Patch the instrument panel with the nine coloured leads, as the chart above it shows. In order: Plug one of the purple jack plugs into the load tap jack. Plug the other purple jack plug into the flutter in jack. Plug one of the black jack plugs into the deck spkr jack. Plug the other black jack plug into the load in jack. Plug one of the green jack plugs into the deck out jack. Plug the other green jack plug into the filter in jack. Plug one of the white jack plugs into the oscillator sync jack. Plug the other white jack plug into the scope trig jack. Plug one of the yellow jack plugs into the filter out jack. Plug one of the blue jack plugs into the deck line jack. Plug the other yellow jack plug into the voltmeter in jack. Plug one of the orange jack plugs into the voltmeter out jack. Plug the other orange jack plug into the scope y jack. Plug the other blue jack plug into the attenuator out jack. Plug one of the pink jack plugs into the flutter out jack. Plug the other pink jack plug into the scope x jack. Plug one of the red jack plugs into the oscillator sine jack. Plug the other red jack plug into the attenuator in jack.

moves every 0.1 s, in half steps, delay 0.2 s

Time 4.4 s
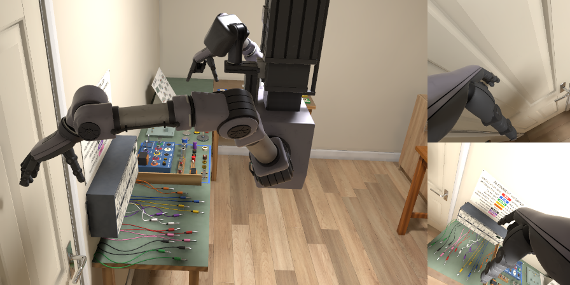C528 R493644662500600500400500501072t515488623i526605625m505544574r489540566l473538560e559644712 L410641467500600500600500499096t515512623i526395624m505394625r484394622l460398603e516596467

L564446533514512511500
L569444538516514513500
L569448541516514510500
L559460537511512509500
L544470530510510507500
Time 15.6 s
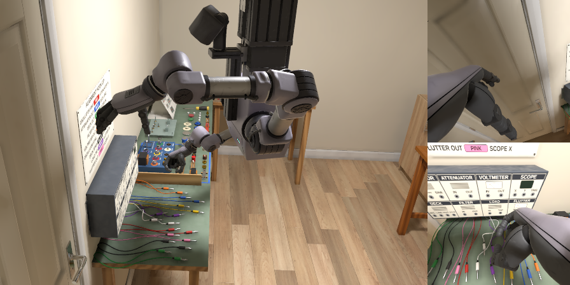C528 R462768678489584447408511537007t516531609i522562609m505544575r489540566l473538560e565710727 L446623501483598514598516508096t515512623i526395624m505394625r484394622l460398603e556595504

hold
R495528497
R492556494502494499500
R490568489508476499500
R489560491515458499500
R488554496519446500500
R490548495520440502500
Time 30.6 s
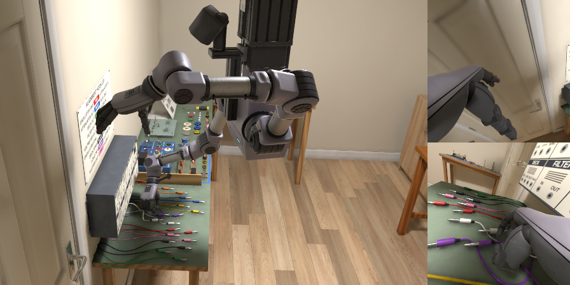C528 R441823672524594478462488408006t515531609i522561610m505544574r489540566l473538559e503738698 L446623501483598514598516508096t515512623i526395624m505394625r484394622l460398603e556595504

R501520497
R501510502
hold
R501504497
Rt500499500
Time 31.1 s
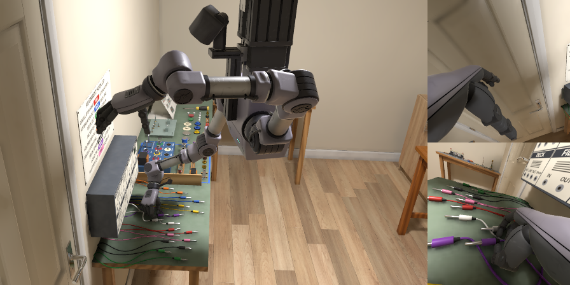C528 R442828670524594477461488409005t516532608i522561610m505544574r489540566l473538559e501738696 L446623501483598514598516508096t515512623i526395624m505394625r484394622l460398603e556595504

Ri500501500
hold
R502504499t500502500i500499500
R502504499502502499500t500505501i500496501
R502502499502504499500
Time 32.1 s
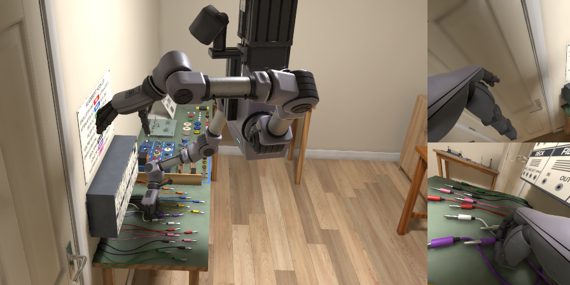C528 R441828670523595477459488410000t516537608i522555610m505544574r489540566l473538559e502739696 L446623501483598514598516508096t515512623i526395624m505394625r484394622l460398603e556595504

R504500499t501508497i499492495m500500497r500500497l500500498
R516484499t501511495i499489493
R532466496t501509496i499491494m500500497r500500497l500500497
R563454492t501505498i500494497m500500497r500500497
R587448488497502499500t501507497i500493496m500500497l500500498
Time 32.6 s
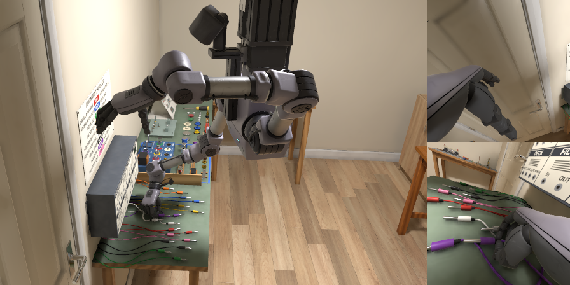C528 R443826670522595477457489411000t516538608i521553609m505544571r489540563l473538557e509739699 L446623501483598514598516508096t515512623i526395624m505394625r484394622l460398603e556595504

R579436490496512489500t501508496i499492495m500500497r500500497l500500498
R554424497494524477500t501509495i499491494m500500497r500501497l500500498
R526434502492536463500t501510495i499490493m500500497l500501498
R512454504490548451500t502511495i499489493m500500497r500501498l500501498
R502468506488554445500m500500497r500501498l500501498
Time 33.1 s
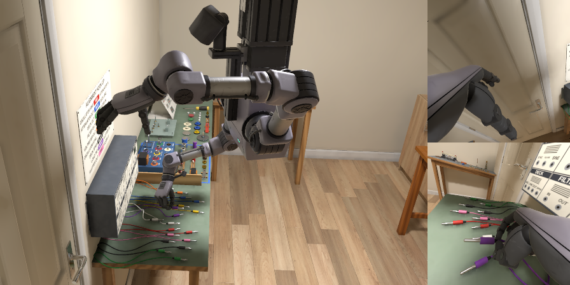C528 R460810668529591472446492417000t516538608i521553609m505544567r488541559l473538554e531734713 L446623501483598514598516508096t515512623i526395624m505394625r484394622l460398603e556595504

R501472508487554443500m500501498l500501498
R499474511488554445500r500501499
R499476509487554443500m500501499r500501499l500501499
R497478509487554443500
R493480511487554443500t501509495i499490494
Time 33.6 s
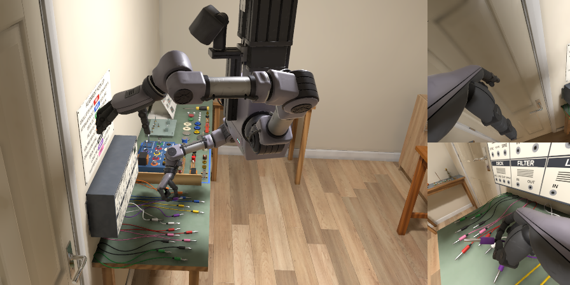C528 R462801669549567445416521450000t516539608i521553609m505545563r488542556l472540551e531729721 L446623501483598514598516508096t515512623i526395624m505394625r484394622l460398603e556595504

R491482511487552443500t501510495
R489484510485552444500t501511494i499489493
R487486511485552444500t501509495i499490494
R487488511487552443500t501508496i499491495
R484492510487550443500t501507497i499493496
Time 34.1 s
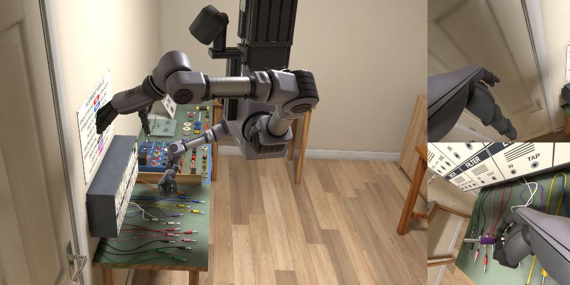C528 R459794670541534415422561486000t515539608i521553609m505545563r488543556l472540551e531725726 L446623501483598514598516508096t515512623i526395624m505394625r484394622l460398603e556595504

R482494508485550442500t501508496i499491495
R480496509485550442500t501505498i500495497
R480496509485550444500t501506497i499493496
R479500507485550444500t501508496i499492495
R477500506483548442500t501509496i499491495
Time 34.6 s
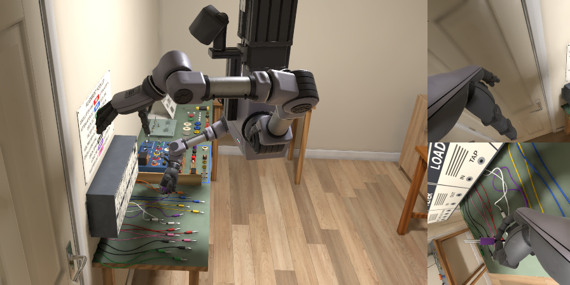C528 R454791672509508401462593504000t515538608i521553610m505545563r488543556l472540551e531723729 L446623501483598514598516508096t515512623i526395624m505394625r484394622l460398603e556595504

R476502504482548441500t501510495i499490494
R474502504482548441500t502511494i499489493
R472504505483548442500t502512494
R468504504483548442500
R461508503485540448500
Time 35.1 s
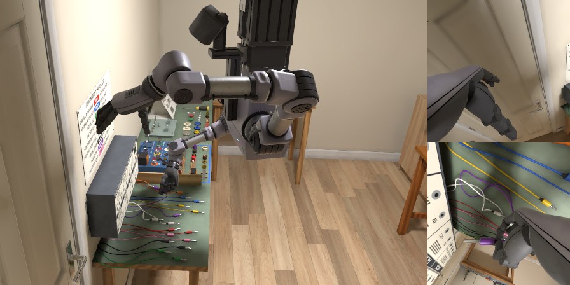C528 R446791674466500406515599494000t515538608i521552610m505545563r488543556l472540551e530723728 L446623501483598514598516508096t515512623i526395624m505394625r484394622l460398603e556595504

R454512503488532458500t501510495i499490494
R449514504494518477500t501507497i499493496m500500501r500500501l500500501
R449516504497508491500t501504498i500496497m500499503r500499502l500499502
R465510501m500499504r500499504l500499503
Ri500495497
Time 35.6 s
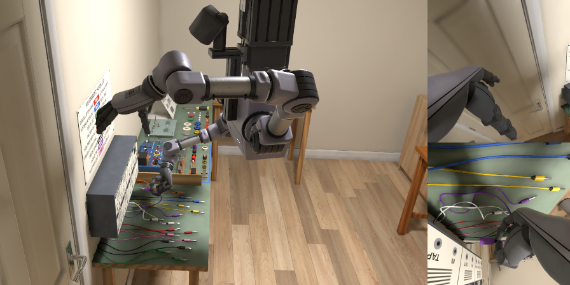C528 R433795675442507419544587476000t515538608i521552610m505545563r488543556l472540551e522728722 L446623501483598514598516508096t515512623i526395624m505394625r484394622l460398603e556595504

Rt501505498m500500501r500500501l500500501
Rt501506498i500494497m500500498r500501498l500500499
Rl500501498
Rm500501497r500501498
Rt501504498i500495497m500501499
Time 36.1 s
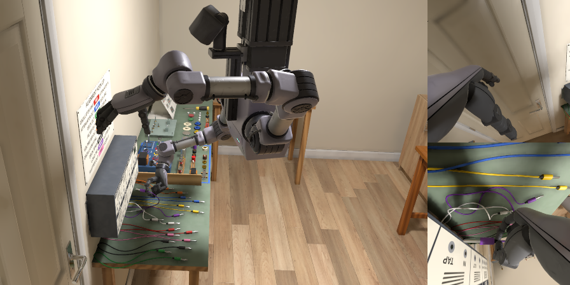C528 R430795675442507419544586476000t515538609i521553610m505544565r488542558l472539553e520729721 L446623501483598514598516508096t515512623i526395624m505394625r484394622l460398603e556595504

hold
Rm500500502r500499501l500499501
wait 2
R493500498507508508500
R487498498514514516500
R486498496511510513500m500499500r500500501
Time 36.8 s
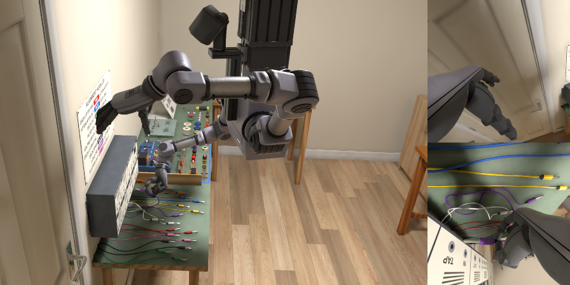C528 R429795675440507420542588476000t515538609i521553610m505545565r488542558l472539553e521729721 L446623501483598514598516508096t515512623i526395624m505394625r484394622l460398603e556595504

R485498499m500499501
R484498501
R489500499
R492502501
R492500503
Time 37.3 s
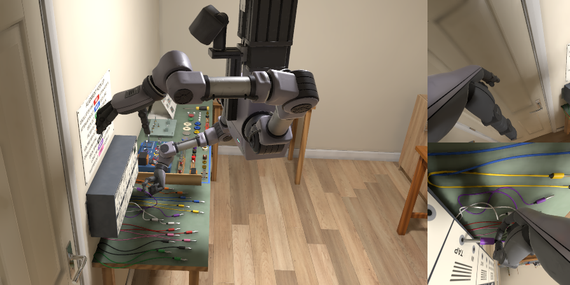C528 R426795675436507423536591479000t515538609i521553610m505544566r488542559l472539553e522730720 L446623501483598514598516508096t515512623i526395624m505394625r484394622l460398603e556595504

R496498512500498500500
R501498523499494498500
R502496531497492497500
R496496533497492497500
R489496531497492497500l500500501
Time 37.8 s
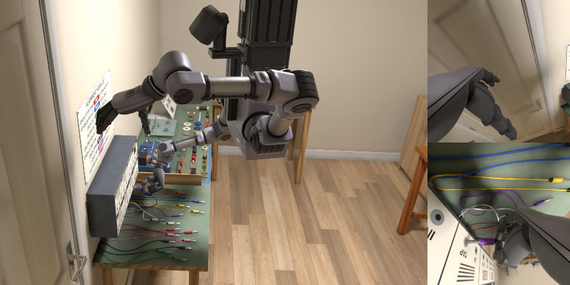C528 R426795679439507421538590479000t515538609i521553610m505544566r488542559l472539553e519728722 L446623501483598514598516508096t515512623i526395624m505394625r484394622l460398603e556595504

R487496523496492495500t502505497i500494497
R490496514t502506497
Rt503507497i500493497
Ri500493496
Rt503508496i499492495
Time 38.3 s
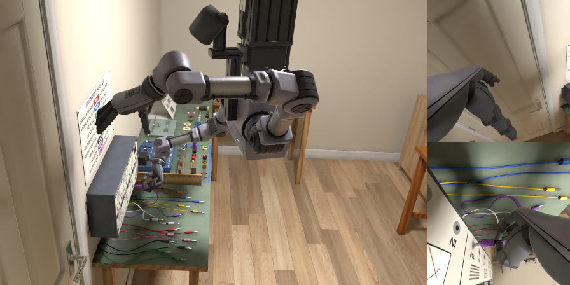C528 R424794684443507418541589479000t513538608i521552610m505544566r488542559l473539554e514727723 L446623501483598514598516508096t515512623i526395624m505394625r484394622l460398603e556595504

R496500499t503509496m500500499l500500499
R487498500t503510495i499491494r500500499
R478496499501500502500
R472494499
R468490498501500504500t504511494i499489493m500501499r500501499l500501499
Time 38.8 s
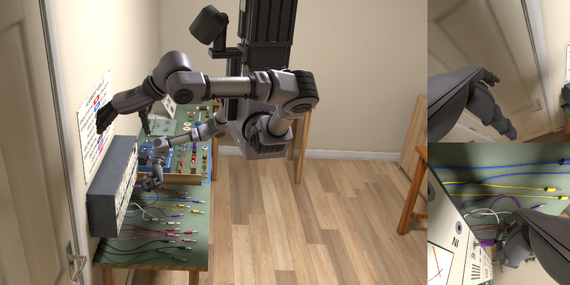C528 R423794684443507418541589479000t513539608i521552610m505544565r488542558l472539553e513727723 L446623501483598514598516508096t515512623i526395624m505394625r484394622l460398603e556595504

R463486496
R463484496500500506500m500501498r500501499l500501499
R463484496
R460482494
R460482494502500506500
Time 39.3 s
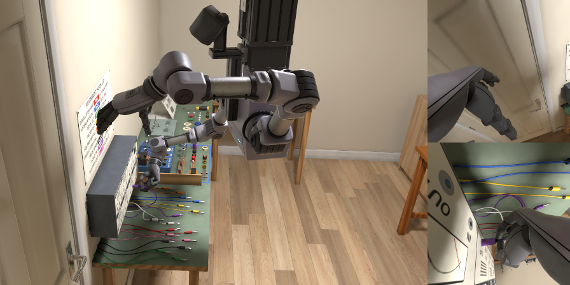C528 R420794684443507418540589479000t513541607i522554609m505545564r488543557l472540552e509728721 L446623501484598514598515508096t515512623i526395624m505394625r484394622l460398603e556595504

hold
R470490499499500504500
R484496501498500501500
R492500503500500500500
R501502504
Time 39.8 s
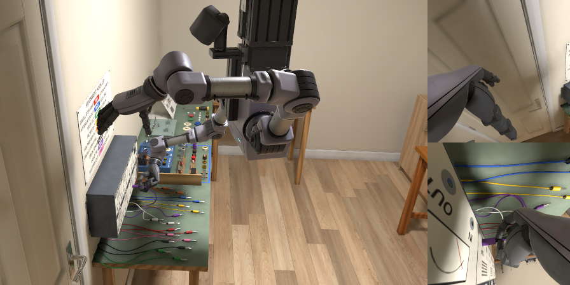C528 R419794684443507418541589479000t513541607i522554609m505545563r488543557l472540552e509728721 L446623500483598514598516508096t515512623i526395624m505394625r484394622l460398603e556595504

R501502502
R501502502500500500500
hold
hold
R501500502r500500499l500500499
R503500503t504507496i500493495m500499502r500499501l500499501
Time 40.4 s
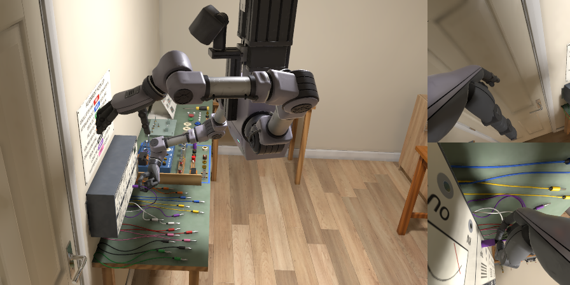C528 R420794684443507418541589479000t513540608i521552610m505545563r488543556l472540551e510728721 L446623501483598514598516508096t515512623i526395624m505394625r484394622l460398603e556595504

R506500504t503498499i500502498m500500506r500499505l500499504
R507500508t503492501i501509500m500499510r500497509l501497506
R511498520t503492500i501510500m500499508l501498506
R518496530t502493500m500499505r500499505l500499504
R541488528501496504500t500497500i500502500
R566482520503490509500t499500500l500500501
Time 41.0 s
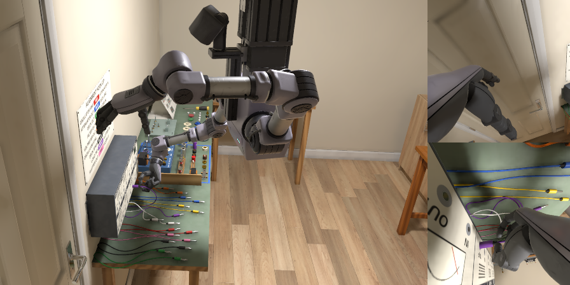C528 R422794688443507418541589479006t516532608i522562609m505543573r489540565l473537558e512726724 L446623501483598514598516508096t515512623i526395624m505394625r484394622l460398603e556595504

R567486511511472526500
R552490504517454545500t500501500
R540494499519442557500
R537498498520436561500
R535500497518434561500
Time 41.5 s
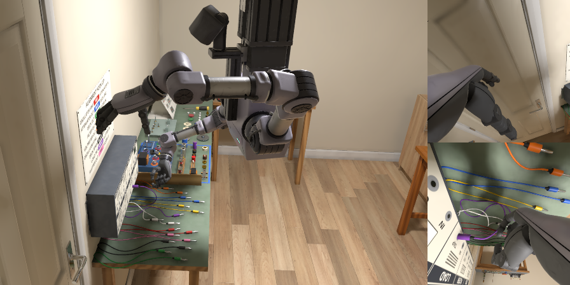C528 R438791690468504405517599498006t515531608i522562609m505543574r489540566l473537559e520719733 L446623501483598514598516508096t515512623i526395624m505394625r484394622l460398603e556595504

R530500494518434559500
R527502493515432558500
R526502489513430559500
R523504488511430559500
R525506485509430558500
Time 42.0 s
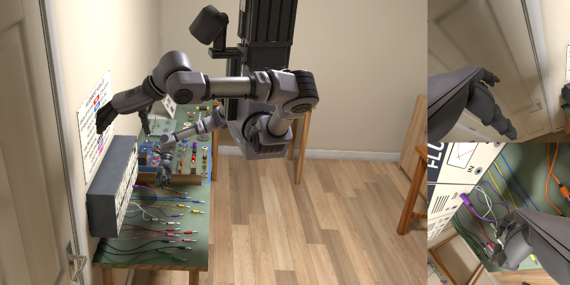C528 R448791688524517404460591506006t516531608i522562609m505543574r489540566l473537559e519720732 L446623501483598514598516508096t515512623i526395624m505394625r484394622l460398603e556595504

R522508484506428557500
R520510483506428555500
R519512481503428554500
R519512481501426554500
R516514480501424554500
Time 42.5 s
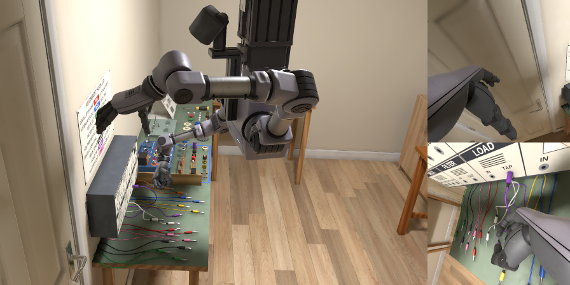C528 R455795686562545436426561471006t516531608i522562609m505543574r489540566l473537559e518725727 L446623501483598514598516508096t515512623i526395624m505394625r484394622l460398603e556595504

R514518478499424553500
R511520477496426550500
R511520477494422551500
R511524477493422549500
R509526476491422549500
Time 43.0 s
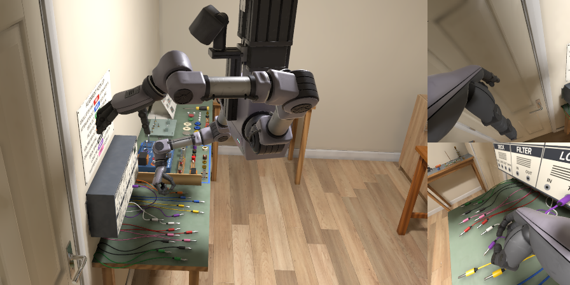C528 R459801682562575479443526422006t516531608i522562609m505543574r489540566l473537559e517732717 L446623501483598514598516508096t515512623i526395624m505394625r484394622l460398603e556595504

R507530477489422548500
R503532478487422544500
R501534478488428540500
R499538479489436535500
R494546481491458524500
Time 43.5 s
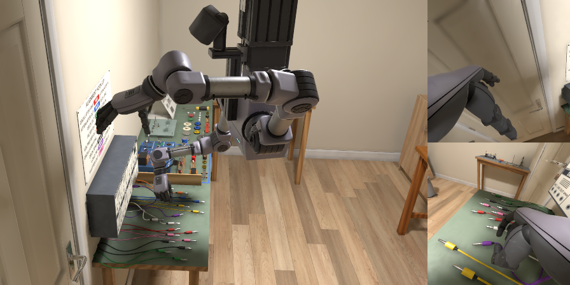C528 R459809677531595504501504400006t516531608i522562609m505543574r489540566l473537559e517739703 L446623501483598514598516508096t515512623i526395624m505394625r484394622l460398603e556595504

R488550483496478512500
R492534488
hold
hold
hold
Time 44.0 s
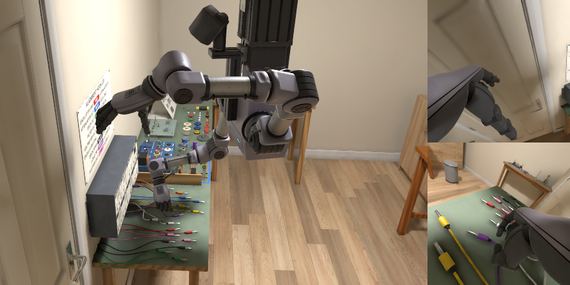C528 R457819673519598505522501403006t516531608i522562609m505543574r489540566l473537559e513741694 L446623501483598514598516508096t515512623i526395624m505394625r484394622l460398603e556595504

hold
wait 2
R507514496
R515528489
R518538485
R516540486
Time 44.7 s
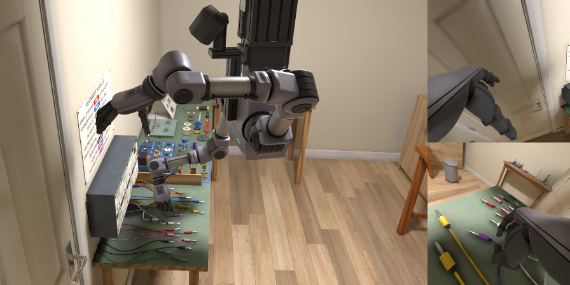C528 R458820673519598505522501402006t516531608i522562609m505543574r489540566l473537559e514742693 L446623501483598514598516508096t515512623i526395624m505394625r484394622l460398603e556595504

R508534493
R503526497
R500514500
hold
hold
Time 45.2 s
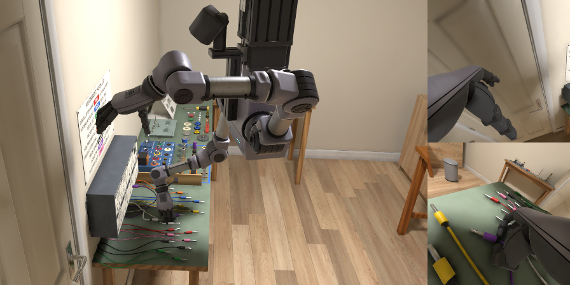C528 R461829670519598505522501402006t516532608i522562609m505543574r489540566l473537559e512743689 L446623501483598514598516508096t515512623i526395624m505394625r484394622l460398603e556595504

Rt499500501i500499501
R502502499498502501500t499503501i499496501
hold
R500502500500504500500t500504500i500495500
Ri500495500
R502502499500504500500t500503500i500495500
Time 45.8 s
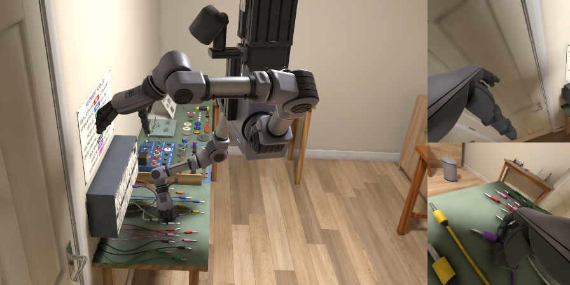C528 R461829671518598504521500402001t516534608i522558610m505543574r489540566l473537559e513743690 L446623501483598514598516508096t515512623i526395624m505394625r484394622l460398603e556595504

Ri500495500
R503498501499504498500t500501500i500498499
R505480503501506497500t501506497i500493496m500500498r500500498l500500498
R509460503503510495500t501511495i499490493m500500497r500500497
R510450505504524486500t501507497i500493496m500500497l500500497
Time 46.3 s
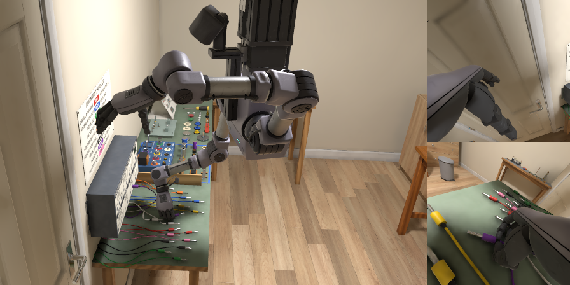C528 R461828670519598504517500402000t515536608i521553610m505543574r489540566l473537559e515742691 L446623501483598514598516508096t515512623i526395624m505394625r484394622l460398603e556595504

R507452508507542477500t501507497i499493496m500500497r500500497
R506456511508556468500t502508497i499492496m500500497r500500497l500500498
R504458513510564461500t502509496i499491495m500500497l500500498
R503462514509568457500t503511495i499490494m500500497r500500497l500500498
R501464515506568456500i499489493m500500497l500501498
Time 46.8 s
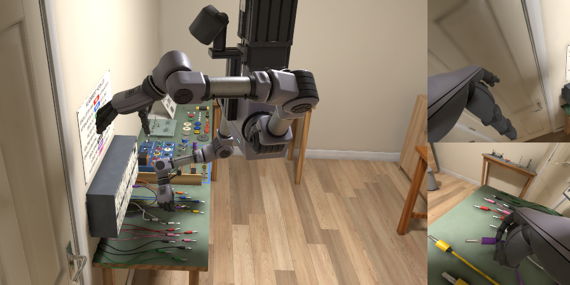C528 R464816672538592500484506401000t514537608i521552609m505543569r489540561l473537556e521740701 L446623501483598514598516508096t515512623i526395624m505394625r484394622l460398603e556595504

R501468516506568456500t503512495m500500497r500501497l500501498
R498470520506568456500m500500497l500501498
R498472520504568454500
R496474520502566455500i499489493m500501498r500501498l500501499
R496474520501568453500
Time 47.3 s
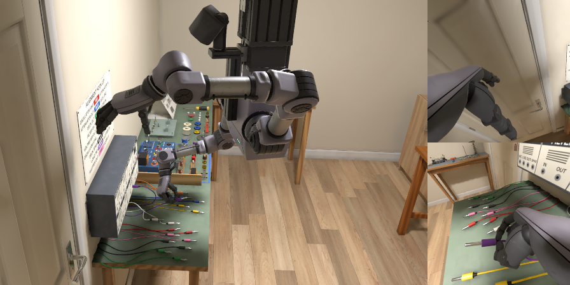C528 R465806675564572473437529428000t513538608i521551609m505543564r488541558l473539552e523734714 L446623501483598514598516508096t515512623i526395624m505394625r484394622l460398603e556595504

R494476521499566452500
R492478522498564450500m500501499r500501500l500501499
R491480522498564450500t504510495i499490494r500501500
R491482522496564451500t503506497i499493496
R491484522494562451500t503505498i499494497
